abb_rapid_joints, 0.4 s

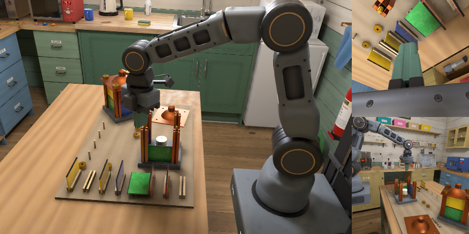R joints 12 11 104 0 65 113, 467 -85 216, 0 0 -100, -82 57 0, 0. Torso joints 512. Base. Camera 363 598 649, 1 -86 -52, -100 -4 5
MoveAbsJ [11.9,11.1,104.3,0.0,64.6,112.8], vmax, fine, tool0;
g_MoveTo 0.0;
Set_torso [511.8];
Set_base [0.0,0.0,0.0];

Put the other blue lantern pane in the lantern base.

MoveAbsJ [10.9,12.6,104.6,-0.1,62.9,110.4], vmax, fine, tool0;
g_MoveTo 26.0;
